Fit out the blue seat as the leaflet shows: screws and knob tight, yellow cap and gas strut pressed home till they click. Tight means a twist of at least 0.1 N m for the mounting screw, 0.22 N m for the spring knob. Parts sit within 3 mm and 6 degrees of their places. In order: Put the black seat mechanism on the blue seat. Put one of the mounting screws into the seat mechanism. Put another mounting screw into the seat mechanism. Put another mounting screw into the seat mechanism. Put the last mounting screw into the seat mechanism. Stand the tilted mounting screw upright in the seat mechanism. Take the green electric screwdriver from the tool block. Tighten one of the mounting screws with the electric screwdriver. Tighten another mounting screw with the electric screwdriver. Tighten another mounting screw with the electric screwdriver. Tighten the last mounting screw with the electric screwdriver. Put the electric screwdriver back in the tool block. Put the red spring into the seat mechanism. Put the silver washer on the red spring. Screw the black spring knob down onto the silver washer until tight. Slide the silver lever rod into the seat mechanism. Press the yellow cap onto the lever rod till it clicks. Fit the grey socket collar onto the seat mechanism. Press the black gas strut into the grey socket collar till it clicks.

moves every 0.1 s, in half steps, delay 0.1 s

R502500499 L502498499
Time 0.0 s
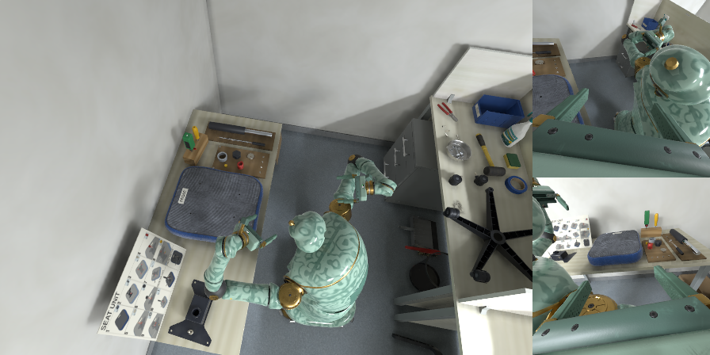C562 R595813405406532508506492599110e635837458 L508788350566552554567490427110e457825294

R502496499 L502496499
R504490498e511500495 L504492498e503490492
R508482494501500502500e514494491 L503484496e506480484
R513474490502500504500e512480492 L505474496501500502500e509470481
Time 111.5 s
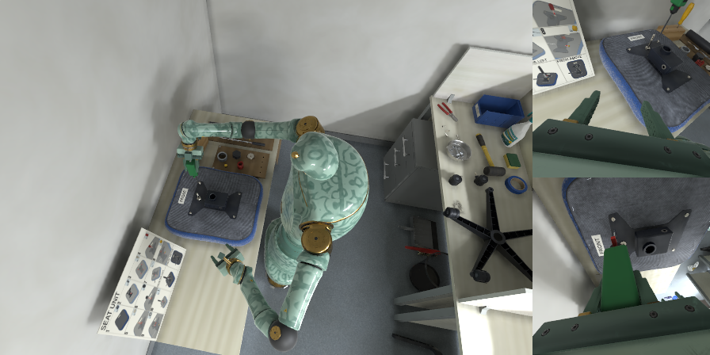C562 R421811426496590457600501493042e490783468 L458832333449564557575501566072e521759250

hold
hold
hold
R503498501500502500500
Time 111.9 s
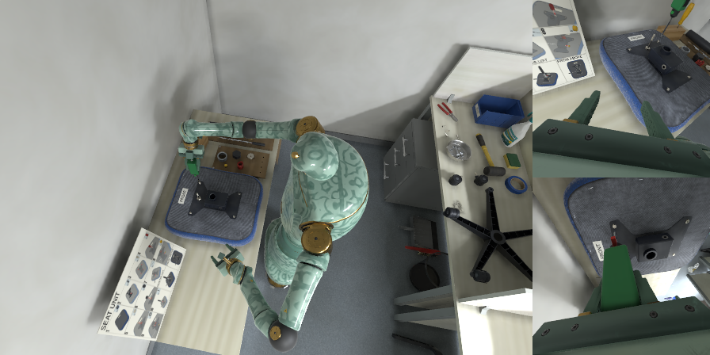C562 R421813428496590457600501493042e490784469 L458832333449564557575501566072e521759250

R502506499
R501520502e504514489
R501524502
R502518499
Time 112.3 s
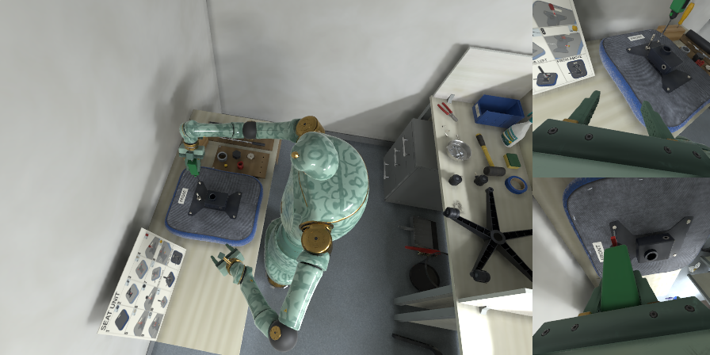C562 R421815428496590457600501493042e491785468 L458832333449564557575501566072e521759250

R501510502
R503512501
R501514502
R500516500
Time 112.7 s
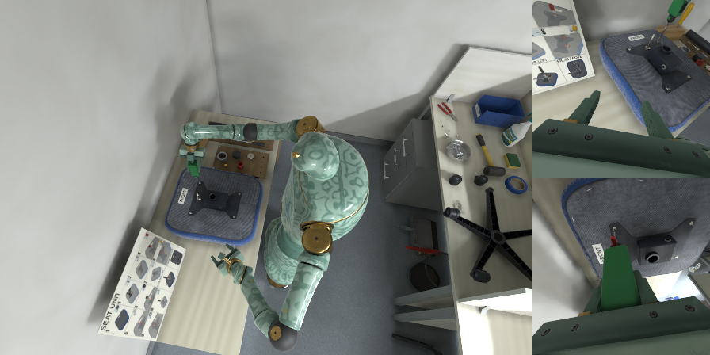C562 R421817428495590457600502493042e492786467 L458832333449564557575502566072e521759250

hold
hold
hold
hold
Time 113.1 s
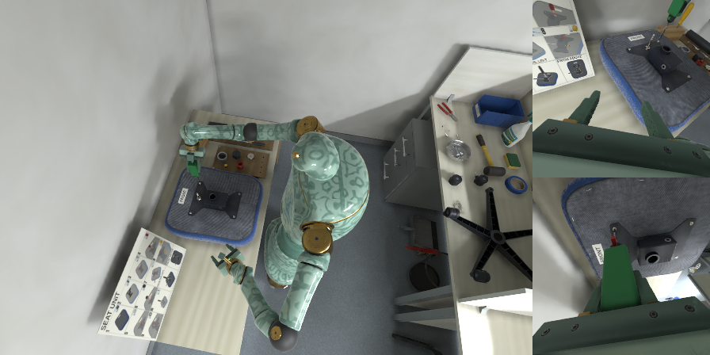C562 R421817428496590457600501493042e491786467 L458832333449564557575501566072e521759250

hold
hold
hold
R501516502
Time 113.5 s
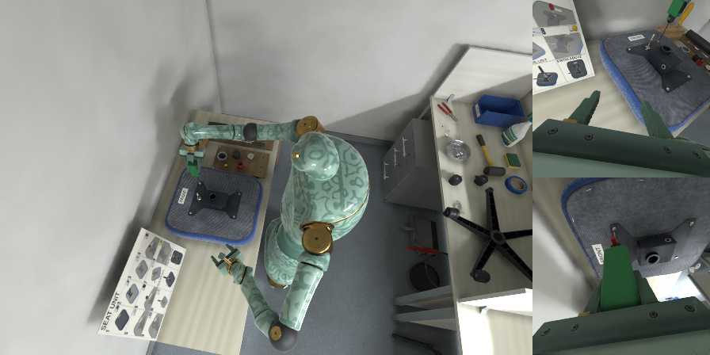C562 R421818428496590457600501493042e491787467 L458832333449564557575501566072e521759250

hold
hold
hold
hold
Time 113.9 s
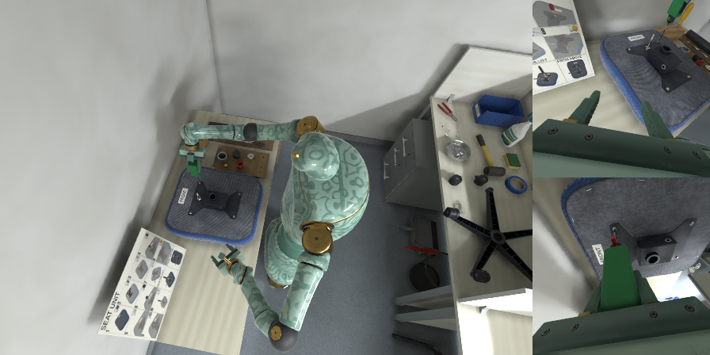C562 R421818428496590457600501493042e491787467 L458832333449564557575501566072e521759250

hold
hold
R500514500
hold
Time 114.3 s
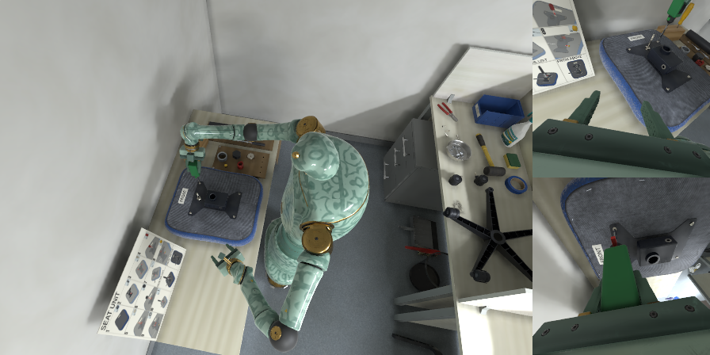C562 R421818428496590457600501493042e492787467 L458832333449564557575501566072e521759250

hold
hold
R503514501
hold
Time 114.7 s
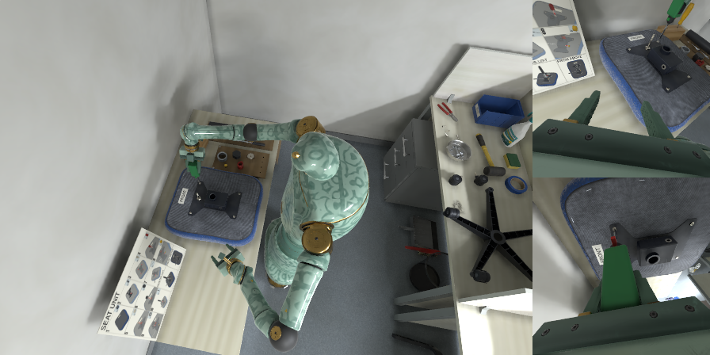C562 R421818428496590457600501493042e492787467 L458832333449564557575501566072e521759250

hold
hold
hold
hold
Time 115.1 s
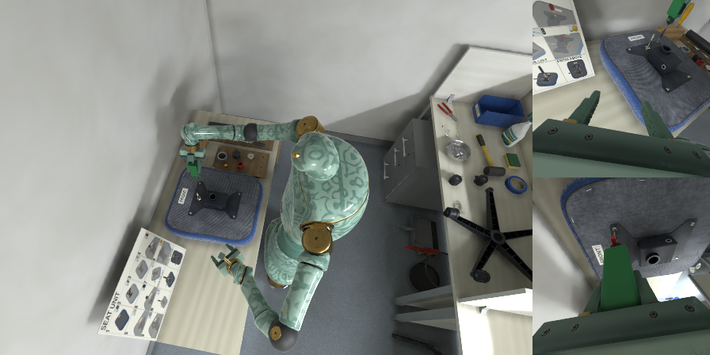C562 R421818428495590457600501492042e492787467 L458832333449564557575501566072e521759250

hold
R500512500
hold
hold
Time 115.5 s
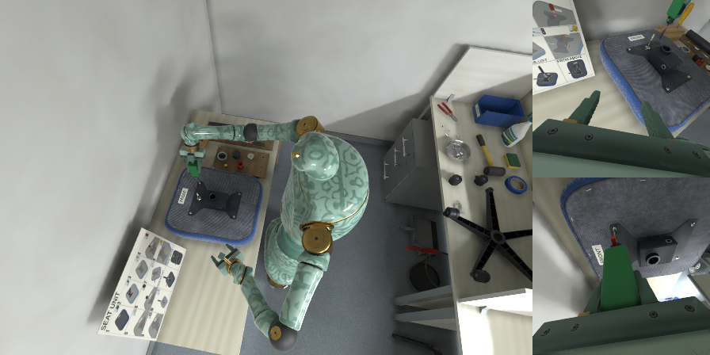C562 R421819428496590457600501493042e492787467 L458832333449564557575501566072e521759250

hold
hold
hold
R501514502
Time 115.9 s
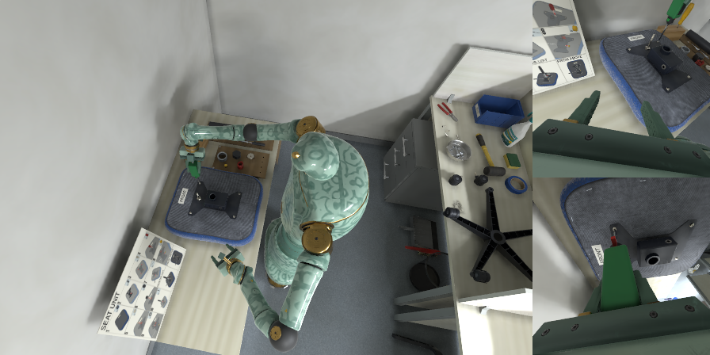C562 R421819428496590457600501494042e491787467 L458832333449564557575501566072e521759250

hold
hold
R500504500
R500496500500502500500
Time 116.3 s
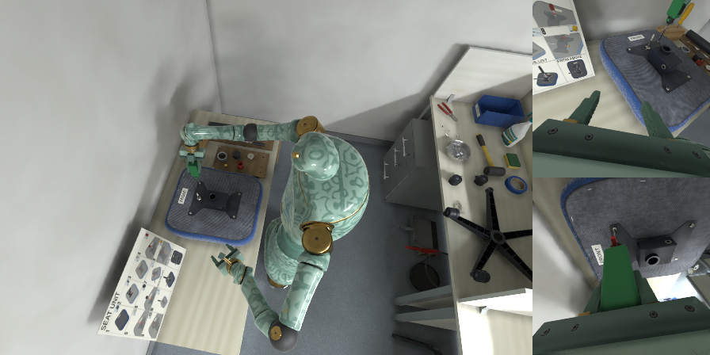C562 R421819428496590457600501494042e491787467 L458832333449564557575501566072e521759250

R502494499500492500500
R504492500500482500500
R504478500500484500500
R500466504500498500500
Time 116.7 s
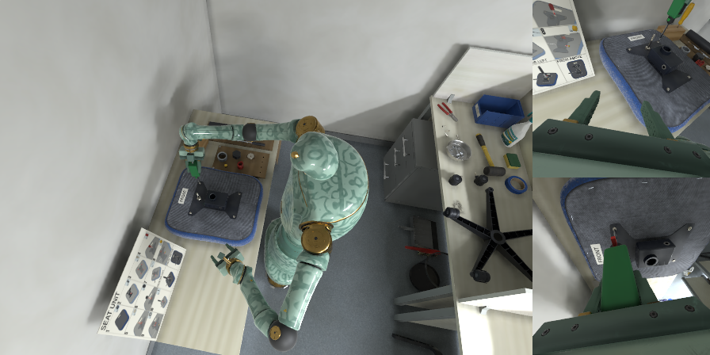C562 R421818428500590457600501502042e490785467 L458832333449564557575501566072e521759250

R490474525500522500500
R480488547500544500500
R477498559500554500500
R477498559500554500500
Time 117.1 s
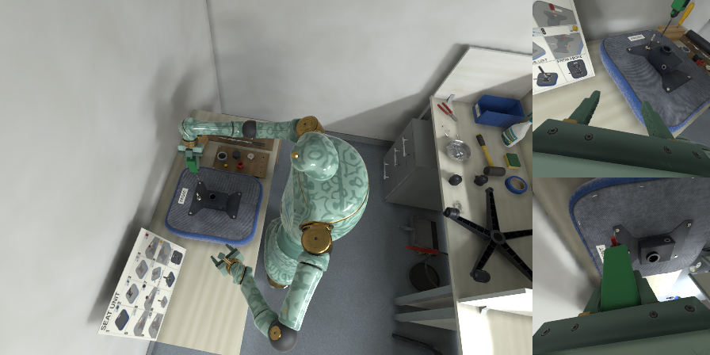C562 R419814433493590458599501486042e491784470 L458832333449564557575501566072e521759250

R478498557500554500500
R477496559500556500500
R478498561500554500500
R478498561500554500500e513506514
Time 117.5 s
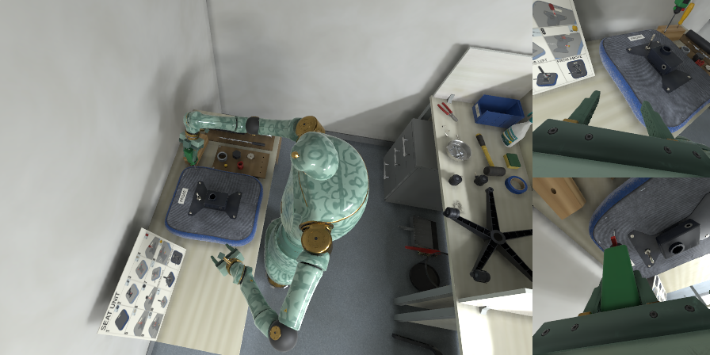C562 R413814446477590464585501447042e495785477 L458832333449564557575501566072e521759250

R480498560500554500500
R479498559502554499500
R480496560503556501500
R481496562501554502500
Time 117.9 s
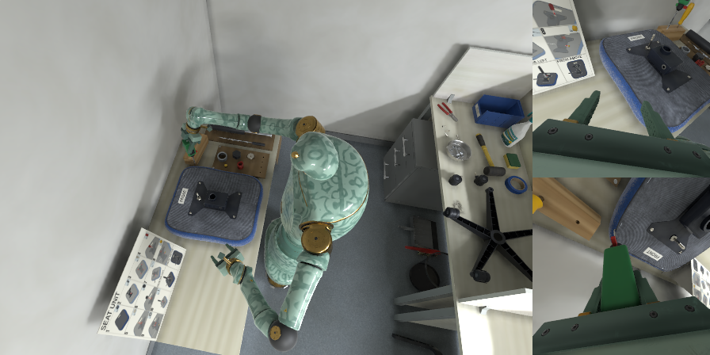C562 R408814461463590479552501414042e497785480 L458832333449564557575501566072e521759250

R481498564500554500500
R481498564500556500500
R481496559500554500500
R483498559500554500500
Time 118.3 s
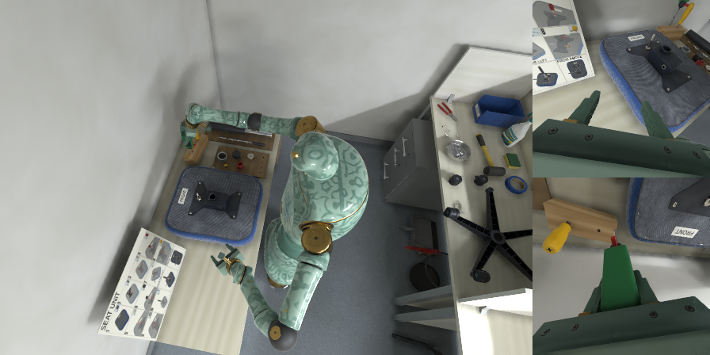C562 R403814475457590496512501401042e496783481 L458832333449564557575501566072e521759250

R487506552500548500500
R491514542502536499500
R495510522502520499500
hold
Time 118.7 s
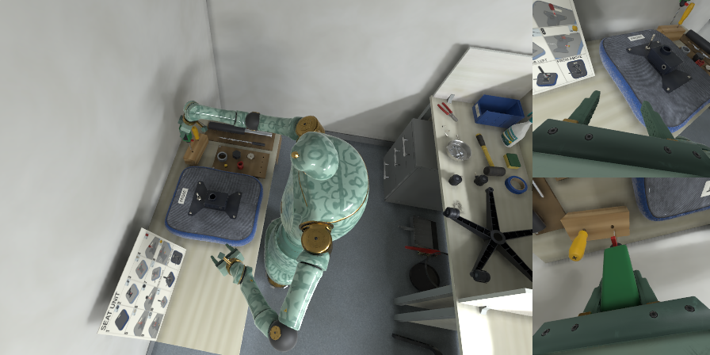C562 R400816485458590509482501402042e494781480 L458832333449564557575501566072e521759250

hold
R502496499500500500500
R502500499
R502512499
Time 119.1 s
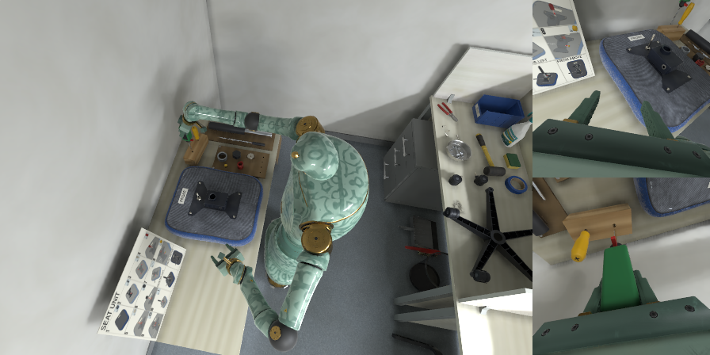C562 R400816486458590510479501402042e494781479 L458832333449564557575501566072e521759250

R504524498
R504530498
R502534499
R502540499
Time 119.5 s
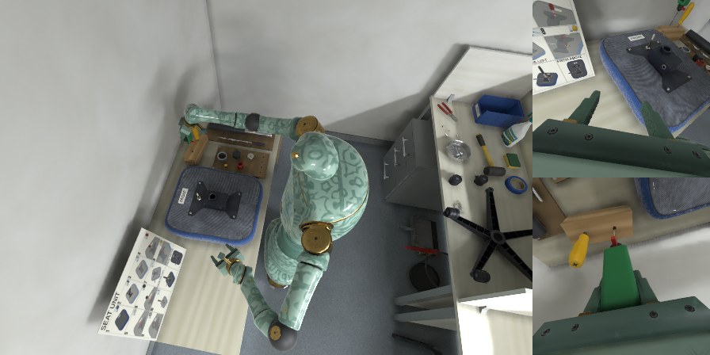C562 R400821485458590510479501402042e495783479 L458832333449564557575501566072e521759250

R502544499
R502544499
R502542499
R502536499
